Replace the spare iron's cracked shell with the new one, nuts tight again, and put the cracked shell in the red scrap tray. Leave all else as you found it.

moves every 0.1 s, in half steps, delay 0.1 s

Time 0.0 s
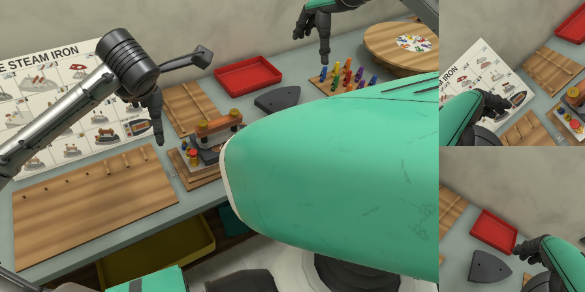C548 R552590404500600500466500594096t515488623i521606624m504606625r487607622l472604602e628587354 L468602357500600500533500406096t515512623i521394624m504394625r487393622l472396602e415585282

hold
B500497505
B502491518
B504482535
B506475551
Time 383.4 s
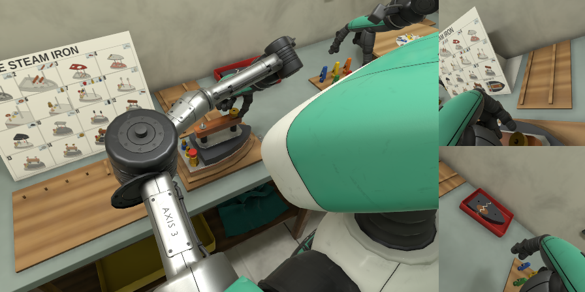C548 R582605413500600500453500588096t515488623i524606624m506606625r490540566l479539559e660589350 L509628393495600502597505474015t514475625i515433626m506456574r490460566l478461559e483582321

Lt501497499i500503499
L501502496498494499500t502491497i501508497m500500498r500499498l501500499
Lt502485496i502512496m500500497r500500497l501500497
Lt501485496i502513496
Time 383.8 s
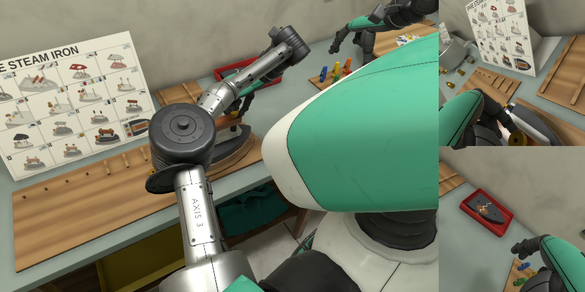C548 R582605413500600500453500588096t515488623i524606624m506606625r490540566l479539559e661589350 L509628392495600500600505497011t515472624i516437625m506456572r490460564l479461558e487582322

L500498500498508499500t500493499i500506499m500500497r500500497
L497498501500548500500m500500497r500500497l501499498
L496498501500594500500t500494499m500500497l501499498e408480460
L496498499500618500500t500493499i501507498m500500497r500500497l500499498
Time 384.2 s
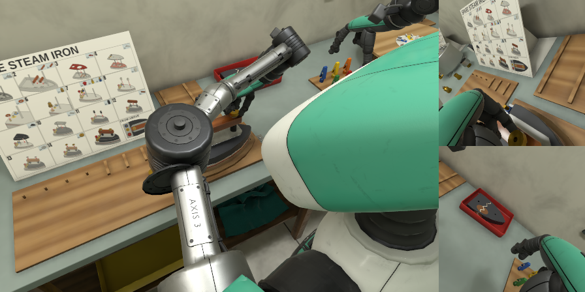C548 R582606413500600500453500588096t515488623i524606624m506606625r490540566l479539559e661589350 L509628393495600501597505475011t515472624i515437625m506456569r490460561l479460555e478581319

L498498499500622500500t499491497i501508497m500500497l500500498e394492438
L500500500500622500500t499488497i502509497m500500497r500499497l500500498
L500498500500622500500t499487496i502511496m500500497l500499498e408520430
L498498499501618498500t499486496i502513496m500500497
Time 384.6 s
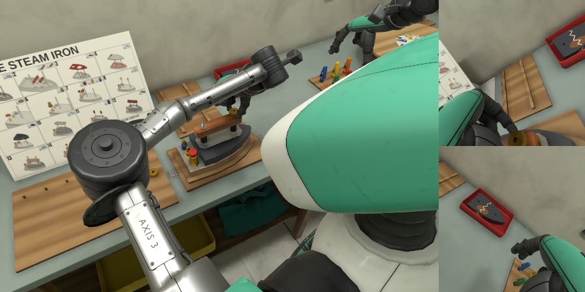C548 R582605413500600500453500588096t515488623i524606624m506606625r490540566l479539559e661589350 L509628393497600503534504406010t516471624i516437625m506456565r490459558l479460552e458581306

L498498499501612498500t499485496i502515495m500499498r499499499l500499499e446526449
L498498499501606498500l500499499
L498498499501602498500m500499499r500499499
L497500501501600496500r500499499
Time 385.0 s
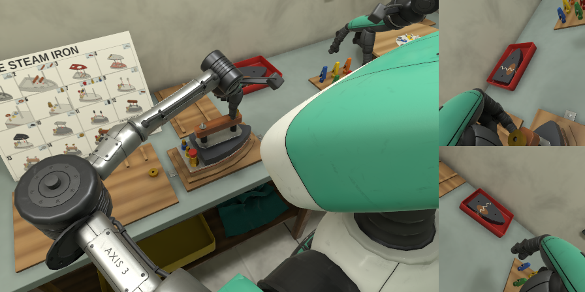C548 R582605413500600500453500588096t515488623i524606624m506606625r490540566l479539559e661589350 L509628393500600504468504405009t515470624i515437625m506455563r490458557l478458551e451588299

L497500501501602498500
L499500502501604498500e538538543
L499500502499606497500
L499500502499610497500t499488496r500499500e585500572
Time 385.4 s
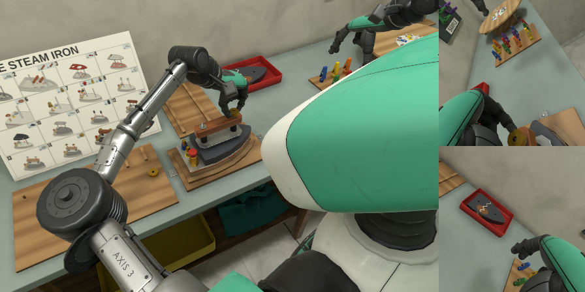C548 R582605413500600500453500588096t515488623i524606624m506606625r490540566l479539559e661590350 L509628393503600503414504450009t515470624i515436625m506455562r490458556l478458551e458596307

L502500501499586497500t499494498i501508498
L503500499501542498500t500501500i500499500r500501500
Lr500501500
Lt500501500i500498500
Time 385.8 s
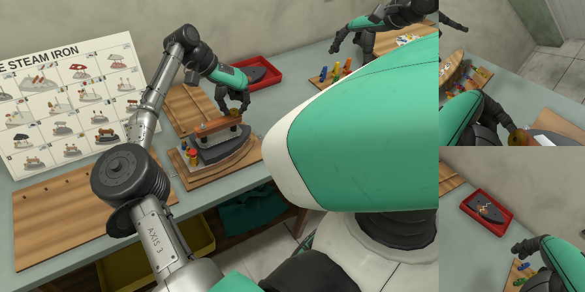C548 R582606413500600500453500588096t515488623i524606624m506606625r490540566l479539559e660589350 L510628393505600501400505495012t515472624i515436625m506455562r490458556l478458551e467595315

L500500500t500501500i500498500
Lt500503500i500497500
Lt500503500i500496500
hold
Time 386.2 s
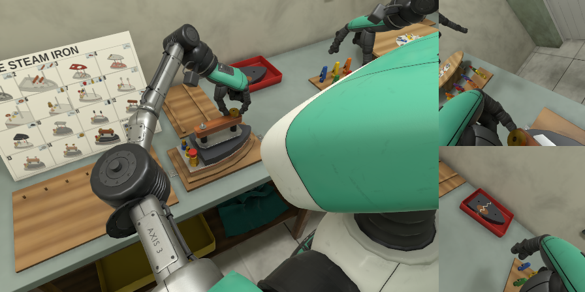C548 R582606413500600500453500588096t515488623i524606624m506606625r490540566l479539559e661589350 L510628393505600501400505495015t515474624i515433625m506455562r490458556l478458551e468595315

Lt500502500m500501505r500500503l501502502
Lm500502507r500501504l501503503
L500498500500474500500m500501508r500501507l500501504
L498498499499430502500m500500503l500501503e433500449
